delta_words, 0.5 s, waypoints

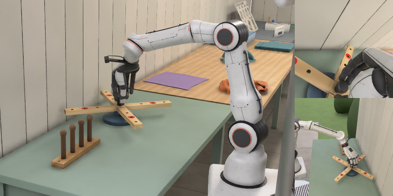R -95 646 2033, 1 100 -1, -32 1 95, 37, tips 21 37 177, 30 96 178, 5 95 178, -18 97 172, -39 99 155. Camera 1548, 1 30 95, 100 -4 0

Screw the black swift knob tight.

R up 2 away 1 ccw 35 tipleft 1 open 1t500500500i500500500m500500500r500500500l500500500
